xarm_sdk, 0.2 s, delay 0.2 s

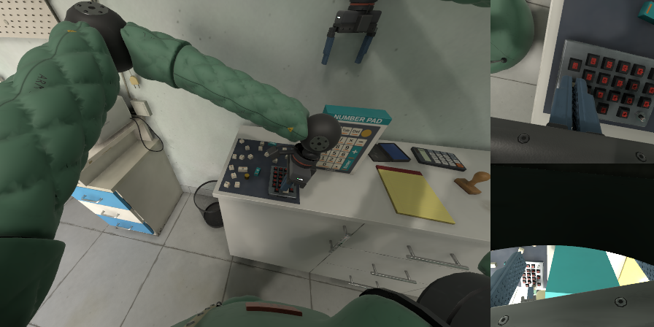R 741 -406 327, 0 0 -100, 0 -100 0, 110. L 447 -172 49, 6 20 -98, 95 -30 0, 4. Camera 142 -14 465, 71 -7 -70, -11 -99 0
right.set_servo_cartesian([740.7, -405.9, 326.8, -179.9, 0.1, 0.0])
right.set_gripper_position(850)
left.set_servo_cartesian([447.2, -171.9, 48.8, -179.9, -12.0, 72.4])
left.set_gripper_position(27)

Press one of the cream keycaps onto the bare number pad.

right.set_servo_cartesian([740.9, -405.6, 326.5, -180.0, 0.1, 0.0])
left.set_servo_cartesian([446.8, -171.1, 29.3, -179.8, -12.1, 72.4])
left.set_gripper_position(52)
